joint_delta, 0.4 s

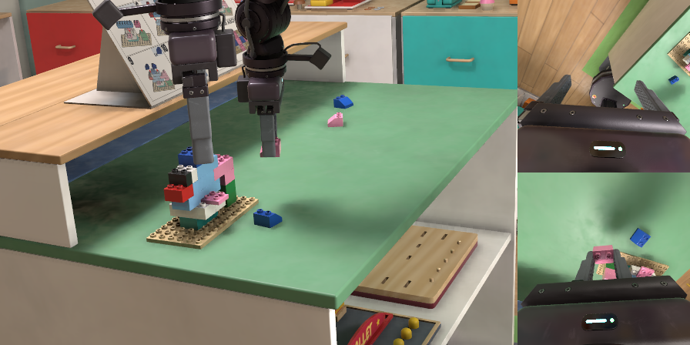R joints 101 22 -121 90 -67 7 -28, 498 -127 103, 4 -8 -100, -9 99 -8, 31. L joints 126 46 -128 98 -77 22 151, 492 282 246, 0 0 -100, 26 -97 0, 110. Torso joints 716. Base. Camera 241 1167 519, 20 -92 -33, -98 -18 -8

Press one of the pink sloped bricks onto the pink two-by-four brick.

R550406427398537590093470 L500500500500500500500500 B500500500
